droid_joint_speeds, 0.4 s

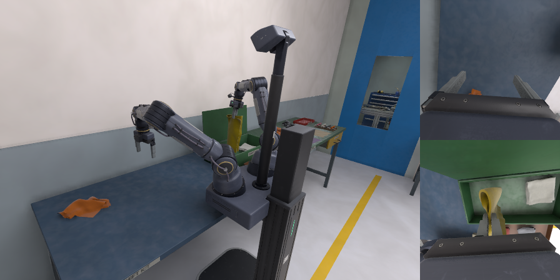R joints -14 31 -54 67 16 84 -35, 495 -402 1142, 4 14 -99, 1 -99 -14, 6. L joints 49 37 58 86 -47 77 -65, 495 334 1043, 2 -8 -100, -98 -17 0, 110. Torso joints 570. Base. Camera -509 889 1523, 65 -68 -33, -71 -71 6

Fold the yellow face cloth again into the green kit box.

[0.02, 0.14, 0.00, 0.15, 0.09, -0.17, -0.04, 0.95, 0.00, 0.00, 0.00, 0.00, 0.00, 0.00, 0.00, 0.00, 0.000, 0.000, 0.000, 0.000]
